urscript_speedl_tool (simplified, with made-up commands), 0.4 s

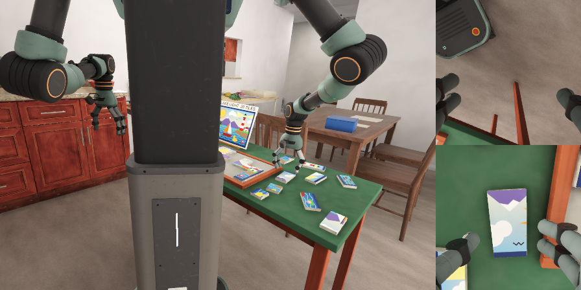R 307 371 861, 0 100 0, -76 0 65, 62, tips 0 -40 146, 12 39 147, -12 39 147. L -408 237 840, 0 100 0, -94 0 35, 103, tips 0 61 145, 12 -59 147, -12 -59 147. Base. Camera 422, 2 32 95, 100 -5 0

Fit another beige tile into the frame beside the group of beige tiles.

right: speedl(in_tool([-0.001, 0.000, 0.057, 0.00, 0.00, 0.00]), a=5)
right: rq_move(150)
right: set_thumb([0.000, 0.014, 0.000])
right: set_index([0.000, -0.013, 0.000])
right: set_middle([0.000, -0.013, 0.000])
left: speedl(in_tool([0.000, 0.000, 0.000, 0.00, 0.00, 0.00]), a=5)
left: rq_move(45)
left: set_thumb([0.000, 0.000, 0.000])
left: set_index([0.000, 0.000, 0.000])
left: set_middle([0.000, 0.000, 0.000])
set_base([0.000, 0.000, 0.000])
